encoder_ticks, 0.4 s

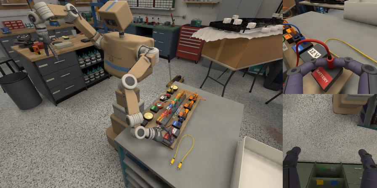R joints 148 10 -146 67 -84 64 32, 429 -292 1224, 2 0 -100, 0 100 0, 126, tips 0 -74 146, 0 74 147. L joints 80 1 130 62 6 64 37, 266 608 889, -69 58 -43, 67 74 -6, 8, tips 0 14 129, 0 -11 129. Torso joints 527. Base. Camera 744 729 1551, -64 -48 -60, -60 80 0
3728,2158,387,2810,1092,2778,2409,126,0,-74,146,0,74,147,2958,2054,3531,2752,2113,2774,2466,8,0,14,129,0,-11,129,527,0,0,2048

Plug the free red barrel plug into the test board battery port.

3727,2153,382,2805,1092,2784,2405,126,0,-74,146,0,74,147,2934,2066,3543,2717,2112,2783,2473,0,0,-4,116,0,17,107,526,0,0,2048
